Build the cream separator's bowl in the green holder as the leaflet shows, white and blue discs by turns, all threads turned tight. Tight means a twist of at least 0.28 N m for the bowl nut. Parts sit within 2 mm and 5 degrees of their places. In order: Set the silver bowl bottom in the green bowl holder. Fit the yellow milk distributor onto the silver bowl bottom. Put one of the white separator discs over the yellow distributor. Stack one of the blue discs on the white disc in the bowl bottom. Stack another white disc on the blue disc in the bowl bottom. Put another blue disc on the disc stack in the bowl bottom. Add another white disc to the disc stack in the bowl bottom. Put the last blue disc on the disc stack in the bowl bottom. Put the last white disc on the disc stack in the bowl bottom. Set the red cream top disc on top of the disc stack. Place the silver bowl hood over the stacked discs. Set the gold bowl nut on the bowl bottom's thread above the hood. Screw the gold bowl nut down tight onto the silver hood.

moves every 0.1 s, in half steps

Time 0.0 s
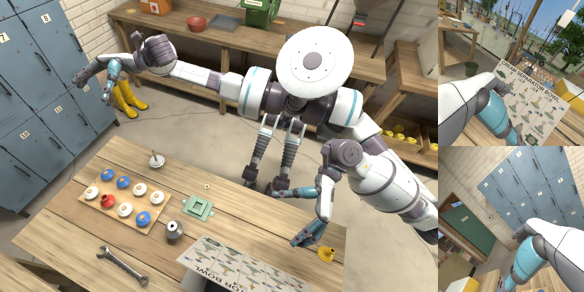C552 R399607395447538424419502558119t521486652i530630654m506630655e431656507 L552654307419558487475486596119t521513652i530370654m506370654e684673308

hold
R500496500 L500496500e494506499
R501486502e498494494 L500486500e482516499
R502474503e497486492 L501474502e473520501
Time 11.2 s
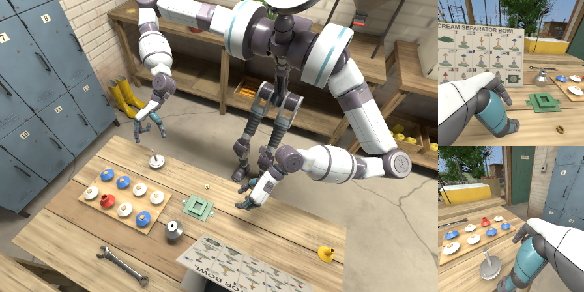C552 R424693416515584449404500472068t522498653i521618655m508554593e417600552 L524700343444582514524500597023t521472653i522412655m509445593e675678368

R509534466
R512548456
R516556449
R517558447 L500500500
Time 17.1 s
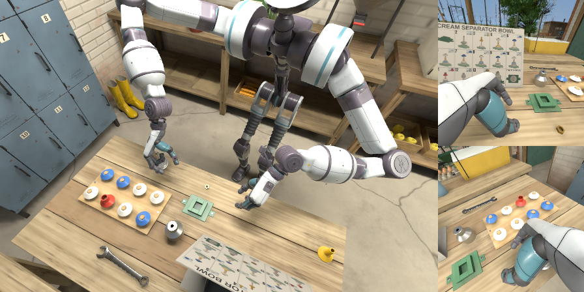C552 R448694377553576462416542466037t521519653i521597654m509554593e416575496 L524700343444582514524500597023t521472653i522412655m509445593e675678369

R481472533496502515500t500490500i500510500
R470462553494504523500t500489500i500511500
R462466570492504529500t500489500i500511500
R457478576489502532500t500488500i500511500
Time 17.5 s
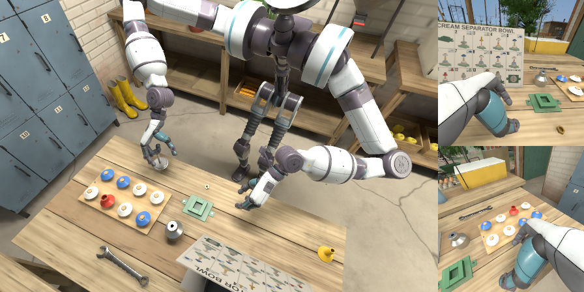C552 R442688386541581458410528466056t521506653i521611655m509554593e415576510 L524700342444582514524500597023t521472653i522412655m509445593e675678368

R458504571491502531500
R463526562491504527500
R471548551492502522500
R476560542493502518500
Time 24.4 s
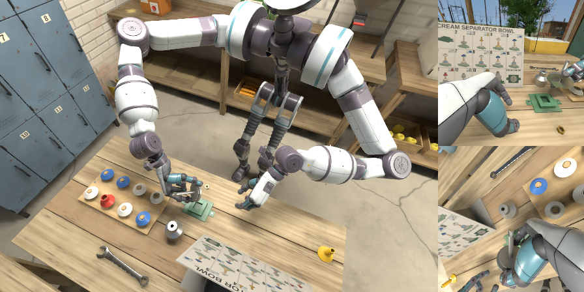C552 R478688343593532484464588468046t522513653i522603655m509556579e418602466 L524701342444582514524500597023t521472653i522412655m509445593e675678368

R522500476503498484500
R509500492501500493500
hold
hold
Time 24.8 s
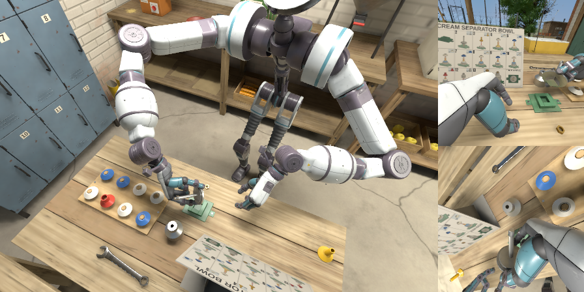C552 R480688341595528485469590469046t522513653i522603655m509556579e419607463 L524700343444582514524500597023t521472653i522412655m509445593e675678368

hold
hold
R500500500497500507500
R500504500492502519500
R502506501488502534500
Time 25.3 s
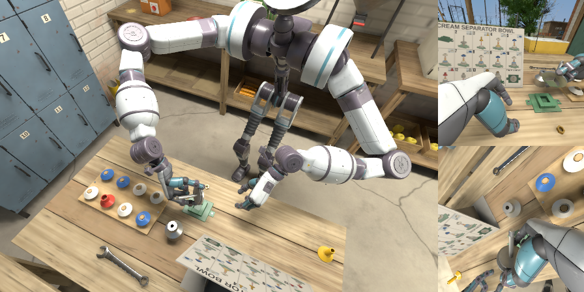C552 R480689341593532484464587467046t522513653i522603655m509556579e419604463 L524701342444582514524500597023t521472653i522412655m509445593e675678368

R502510504486504543500e517416485
R502508504485504544500e516428490
R502510504486502543500e509460495
R502512501487502541500e504482498
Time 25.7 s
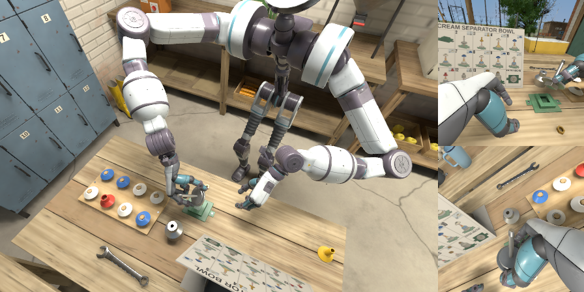C552 R480692341580555478441570460046t522513653i522603655m509556579e422591462 L524700342444582514524500597023t521472653i522412655m509445593e675677369

R502514501487504541500e502502494
R503508500485504541500e501508496
R506512502483504543500e498520496
R506514502482504547500e498542490
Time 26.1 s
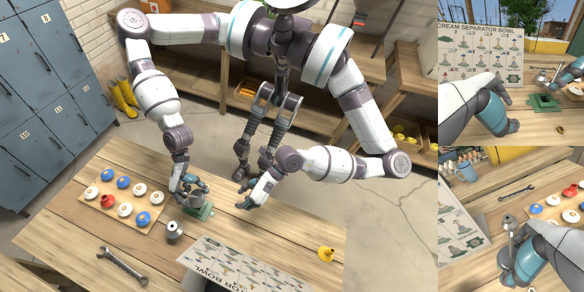C552 R480695341561573470423546455046t522513653i522603655m509556579e422593461 L524700343444582514524500597023t521472653i522412655m509445593e675678368

R506516502481504549500e497562487
R506522502481504549500e496586489
R506526499482504547500e496606492
R503532503487504536500e499602494
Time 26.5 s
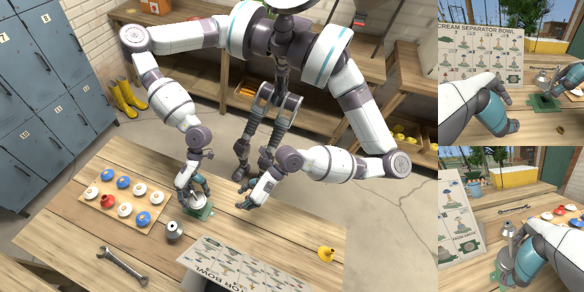C552 R480699341533585459412512453046t522513653i522603655m509556579e421608459 L524700342444582514524500597023t521472653i522412655m509445593e675678368

R500522503492502519500e500564500
hold
hold
hold
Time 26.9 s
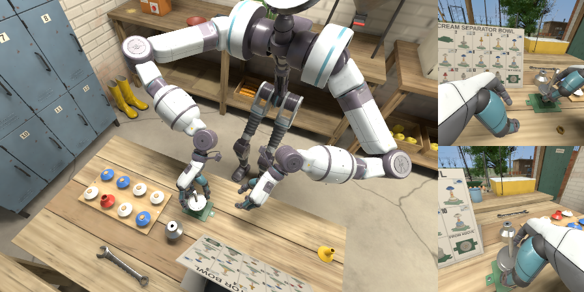C552 R479702341526586456411503454046t522513653i522603655m509556579e421616459 L524700343444582514524500597023t521472653i522412655m509445593e675678368

R500500503
hold
hold
R500500503
hold
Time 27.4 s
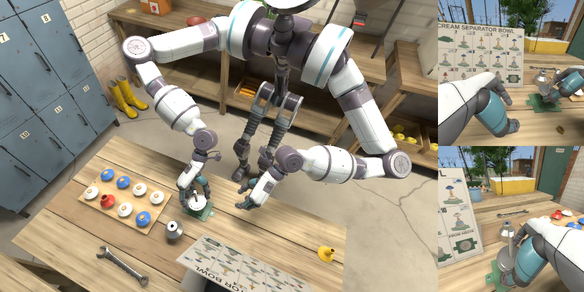C552 R480703342526586456411503454046t522513653i522603655m509556579e421616459 L524700343444582514524500597023t521472653i522412655m509445593e675678368

hold
hold
R497498503 L497500500
R492498507500502500500 L492500504500502500500 B500500503
R483498512500504500500 L485500506 B500500507
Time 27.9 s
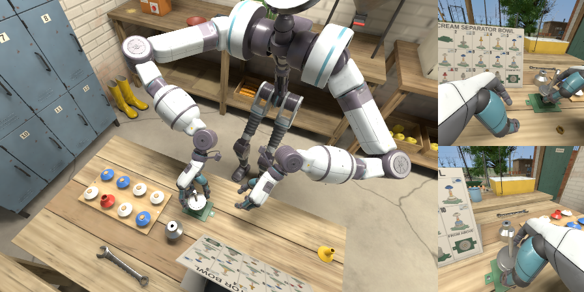C552 R479703342526586456411503454046t522513653i522603655m509556579e421616459 L524701343444582514525500597023t521472653i522412655m509445593e675678369

R476498517500504500500 L477500510500504500500 B500500511
R471498520500506500500 L471500513500506500500 B500500514
R465498526500506500500 L464500515500508500500 B500500517
R460498529500508500500 L460500516500508500500 B500500520
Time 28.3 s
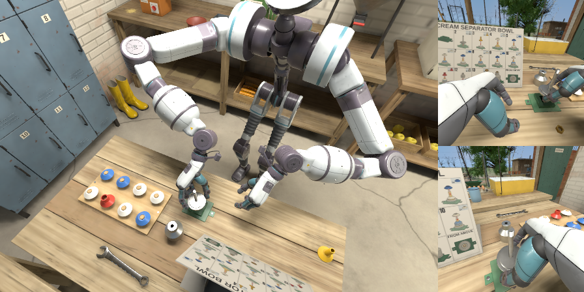C552 R479703342526586456411503454046t522513653i522603655m509556579e420615458 L524701343444582514525500597023t521472653i522412655m509445593e674682371

R455498533500508500500 L456500517500508500500 B500500522
R452498535500510500500 L453502520500508500500e457518488 B500500523
R452498537500510500500 L451500520500510500500 B500500523
R453498535500510500500 L451498519500510500500 B500500523
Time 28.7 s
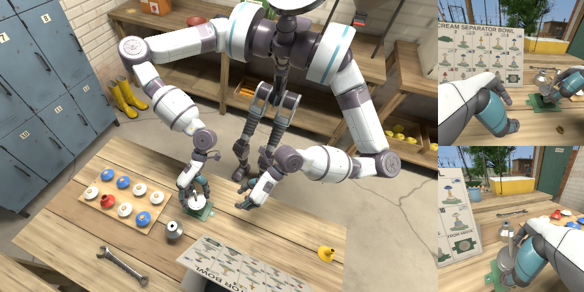C552 R479703342526586455411503454046t522513653i522603655m509556579e418615457 L524701343444582514525500597023t521472653i522412655m509445593e673685374

R453498533500508500500 L453500519500510500500 B500500523
R456498532500508500500 L456500518500508500500 B500500522
R460498530501508501500 L460500516500508500500 B500500520
R465498527501508501500e487504533 L464498514500506500500 B500500517
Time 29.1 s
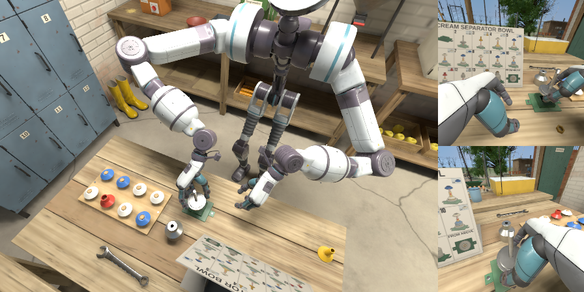C552 R479703342526586456411503454046t522513653i522603655m509556579e417614455 L524701343445582514525500597023t521472653i522412655m509445593e671689378

R472498520500506500500 L472500511500504500500 B500500515
R478500517 L478500508500504500500 B500500511
R486498512500502500500 L487500506 B500500508
L493498504
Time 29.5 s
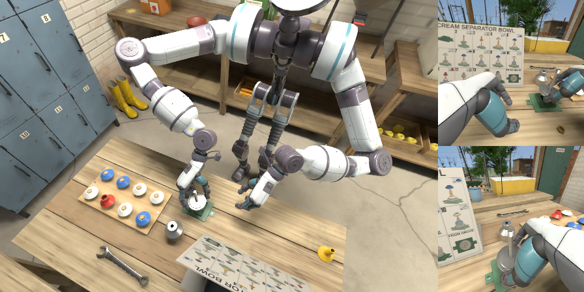C552 R480703342526586456411503454046t522513653i522603655m509556579e416615454 L524701342445582514524500597023t521472653i522412655m509445593e671691380

R498498501
hold
hold
hold
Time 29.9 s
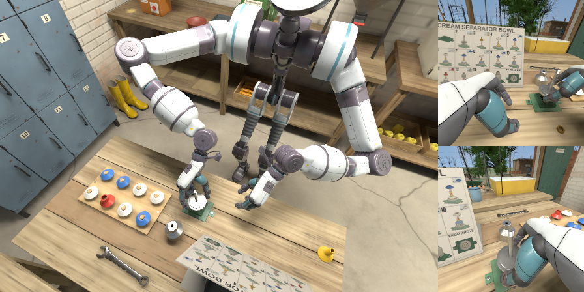C552 R480703342526586456411503454046t522513653i522603655m509556579e416615454 L524701343445582514524500597023t521472653i522412655m509445593e671691380

R500502500e502496496
R500508500498500501500e505488488
R502518499497500503500e509484480
R502522499497500503500e511482475
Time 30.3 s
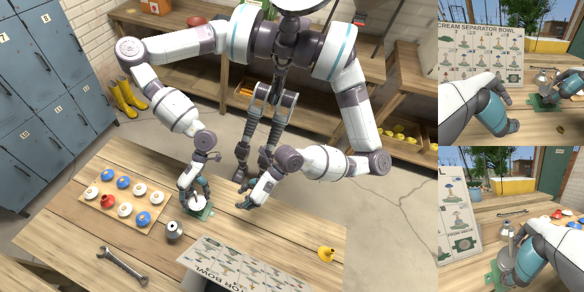C552 R480705341525586455411502454046t522513653i522603655m509556579e417613452 L524700343445582514524500597023t521472653i522412655m509445593e671691380

R502526499497500503500e511486475
R500522500e509492482
R500516500e508496485
R501512502e505500491
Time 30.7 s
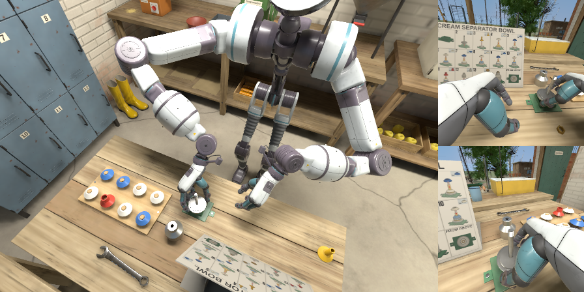C552 R480709341524585454411500454046t522513653i522603655m509556579e419611448 L524700343445582514524500597023t521472653i522412655m509445593e671691380

Re502504496
hold
hold
hold
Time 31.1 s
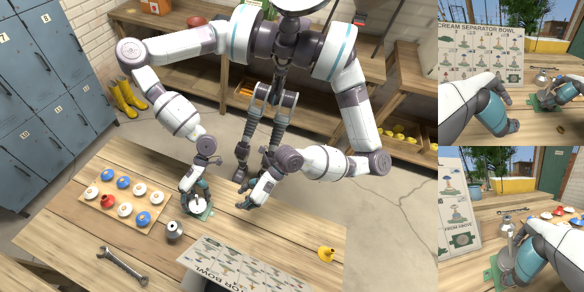C552 R480711341524585454411500454046t521513653i522603655m509556579e419611447 L524701343445582514524500597023t521472653i522412655m509445593e671691380

hold
R500500500t503522497i501477497
R500502500
R500504500
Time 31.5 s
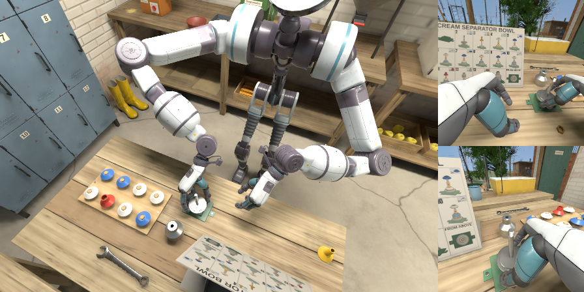C552 R480711341524585454411500454046t522513653i520603654m509556579e419612447 L524701343445582514524500597023t521472653i522412655m509445593e671691380

R500504500
hold
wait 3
R500498500
R502498499t500523498i503478498
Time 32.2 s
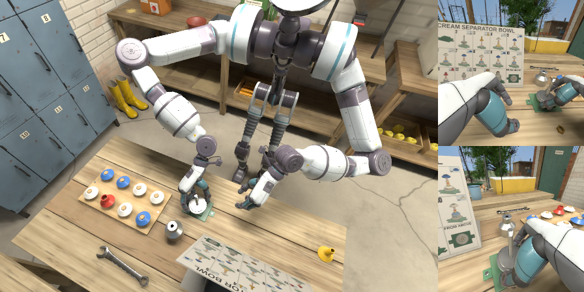C552 R480711341524585454411500454046t523513653i520602654m509556579e419612447 L524701343445582514524500597023t521472653i522412655m509445593e671691380

hold
hold
R500498500
hold
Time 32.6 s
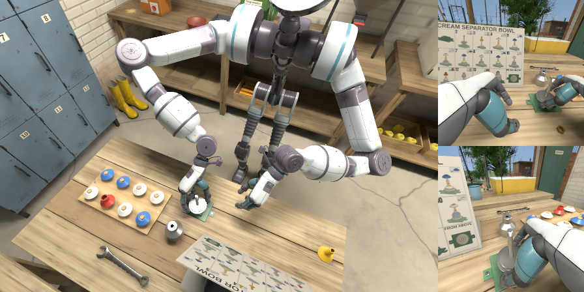C552 R480711341524585454411500454046t521513653i521602655m509556579e419612447 L524701343445582514524500597023t521472653i522412655m509445593e671691380

hold
R500500500t501511500i502489500 L512498495500498500500
Rt501500500i500499500 L528496487500494500500
Rt500499500i500501500 L556492474500488500500
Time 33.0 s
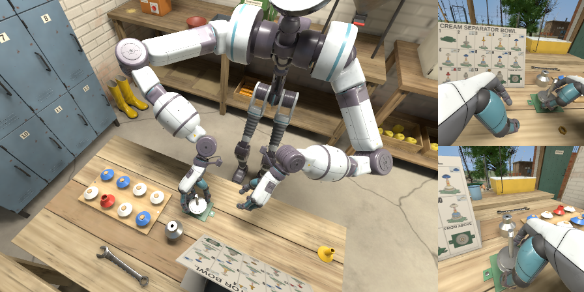C552 R480711341524585454411500454048t521512653i521603655m509556579e419612447 L526700342444582513522500597023t521472653i522412655m509445593e672690380

R500498500 L579490463500482500500e564470514
R498490504i500501500 L597486454500478500500e577458517
R495478512t500499500 L604486450500478497500
R486456524t500495500i500505500m500500501 L607486450500476497500
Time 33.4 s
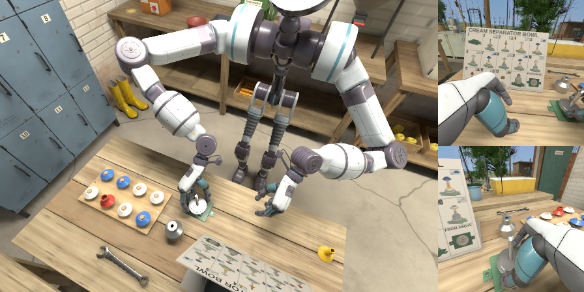C552 R479709342524585454411500454049t521511653i521604655m509556579e418611449 L545698333443582505509500600023t521472653i522412655m509445593e687683384

R481440537t500493500i500507500m500499506 L605488452500476497500
R470426543501502502500m500498509 L605488452499476498500e576444526
R460426546500504503500m500498509 L605488452499476498500e574436524
R445430546501506504500m500500507 L607490450500476497500
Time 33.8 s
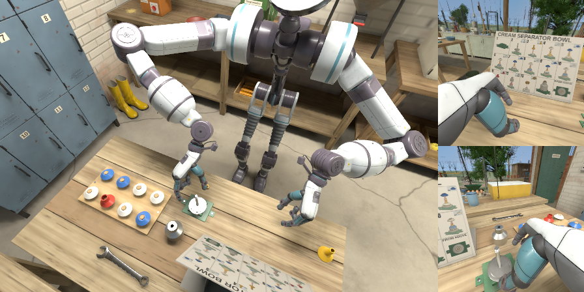C552 R475698349523585454411500455058t521505653i521611655m509554586e414603461 L563696324444583497494500600023t521472653i522412655m509445593e702672389

R433436548502508506500m500501505 L606492449500476497500
R424440550504508507500 L606492449499476498500
R422442550502510509500 L606492449499476498500e557428525
R420444551502510509500 L606494449500476497500e553422521
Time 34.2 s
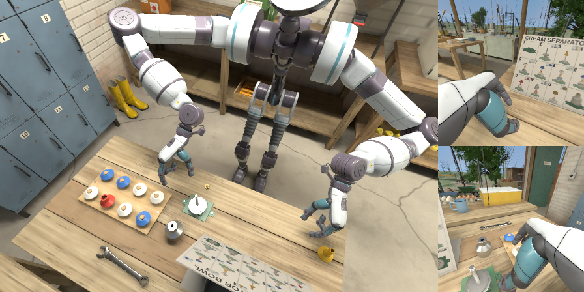C552 R461685358517587453409496459059t521504653i521611655m509555592e410597479 L585694313446583488478500597023t521472653i522412655m509445593e715658395

R418448552502512509500 L604494450500476497500
R417454553502512509500 L598496452500476497500
R414456553502512509500e495510595 L589498457499478498500
R413460554503510510500 L567498468499484498500
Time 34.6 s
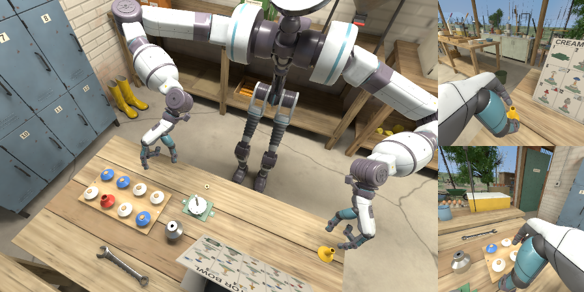C552 R442673370507588453406490467059t521504653i521611655m509555592e408596499 L608693302449583478460500592023t521472653i522412655m509445593e724644399

R413462554503510510500 L543500480500490497500
R413464554502512509500 L519500489
R413468554500512510500 L505502496500498500500
R411474556500512510500 L500500500
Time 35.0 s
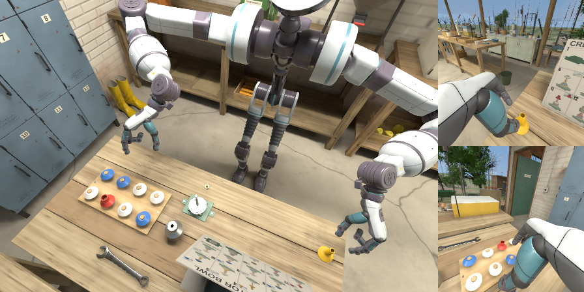C552 R424666381498589454405485474059t521504653i521611655m509555592e409600518 L614693299451584476456500590023t521472653i522412655m509445593e725639400

R411478556500512510500
R416482552502512509500
R426488546502510509500
R446492532501508507500
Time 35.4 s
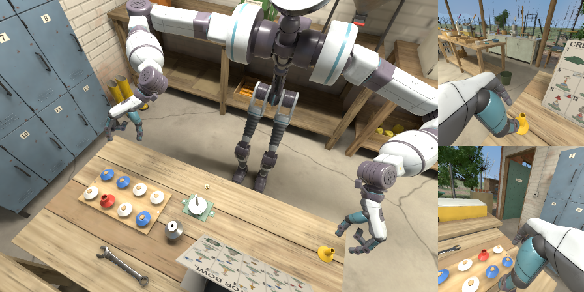C552 R407662392490589455404479481059t521504653i521611655m509555592e411607532 L614693299451584476456500590023t521472653i522412655m509445593e725639400

R465498521501506504500
R485498510
hold
R500500500
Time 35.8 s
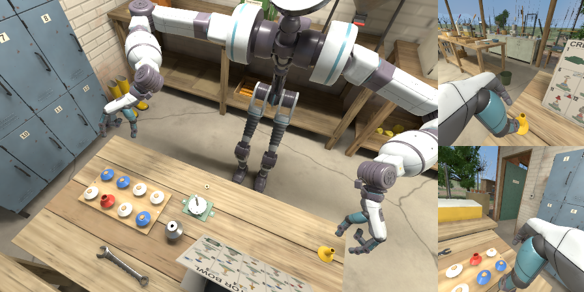C552 R402662395487589455404477483059t521504653i521611655m509555592e412609535 L614693299451584476456500590023t521472653i522412655m509445593e725639400

hold
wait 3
R498500501
R497500503
R495500507
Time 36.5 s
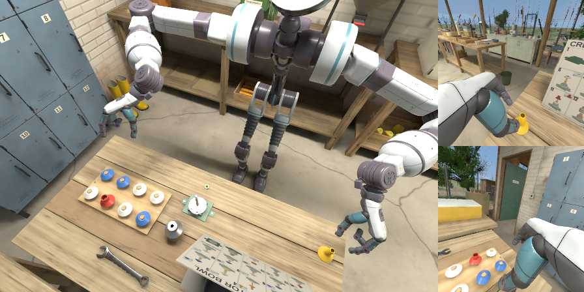C552 R402662395487589455404477484059t521504653i521611655m509555592e412609536 L614693299451584476456500590023t521472653i522412655m509445593e725639400

R493502511500502500500
R490502513
R489504515502502499500
R488504517502502499500
